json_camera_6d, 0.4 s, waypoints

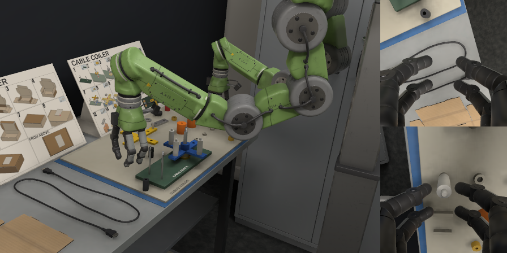R 105 -59 1801, -6 91 41, -48 33 -81, 29, tips 18 -23 146, 18 23 146, -18 23 146, -18 -22 146. L -163 81 1207, -6 91 41, 57 37 -73, 30, tips 18 23 147, 18 -23 147, -18 -23 146, -18 23 147. Base. Camera 737, 7 -91 -41
{"right": {"position": [0.105, -0.059, 1.801], "rotation": [0.875, 0.249, -0.416, -0.480, 0.331, -0.813], "gripper": 0.029, "thumb": [0.018, -0.023, 0.146], "index": [0.018, 0.023, 0.146], "middle": [-0.018, 0.023, 0.146], "ring": [-0.018, -0.022, 0.146]}, "left": {"position": [-0.163, 0.081, 1.207], "rotation": [0.819, -0.189, 0.542, 0.570, 0.372, -0.732], "gripper": 0.030, "thumb": [0.018, 0.023, 0.147], "index": [0.018, -0.023, 0.147], "middle": [-0.018, -0.023, 0.146], "ring": [-0.018, 0.023, 0.147]}, "base": [0.000, 0.000, 0.000]}

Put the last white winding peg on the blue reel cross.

{"right": {"position": [0.105, -0.057, 1.800], "rotation": [0.875, 0.251, -0.415, -0.480, 0.331, -0.812], "gripper": 0.029, "thumb": [0.018, -0.023, 0.146], "index": [0.018, 0.023, 0.146], "middle": [-0.018, 0.023, 0.146], "ring": [-0.018, -0.023, 0.147]}, "left": {"position": [-0.163, 0.081, 1.206], "rotation": [0.819, -0.190, 0.542, 0.570, 0.373, -0.732], "gripper": 0.030, "thumb": [0.018, 0.023, 0.147], "index": [0.018, -0.023, 0.147], "middle": [-0.018, -0.023, 0.146], "ring": [-0.018, 0.022, 0.147]}, "base": [0.000, 0.000, 0.000]}
